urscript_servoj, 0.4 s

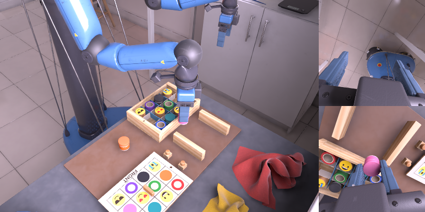R joints 1 11 99 0 -110 -24, 499 -222 861, 1 0 -100, 40 -92 0, 35. L joints 12 10 100 0 -110 -12, 481 300 855, 0 0 -100, 0 -100 0, 94. Torso joints 693. Base. Camera 702 -821 1490, -31 65 -69, 90 43 0
servoj([0.0161, 0.1971, 1.7283, 0.0017, -1.9197, -0.4252]) # right
rq_move(161) # right
servoj([0.2085, 0.1710, 1.7447, 0.0002, -1.9165, -0.2083]) # left
rq_move(0) # left
set_torso([0.693])
set_base([0.000, 0.000, 0.0000])

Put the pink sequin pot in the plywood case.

servoj([0.0435, -0.0062, 1.9747, -0.0022, -1.9685, -1.0564]) # right
rq_move(167) # right
servoj([0.2084, 0.1706, 1.7456, 0.0000, -1.9164, -0.2083]) # left
set_base([0.000, 0.000, 0.0005])
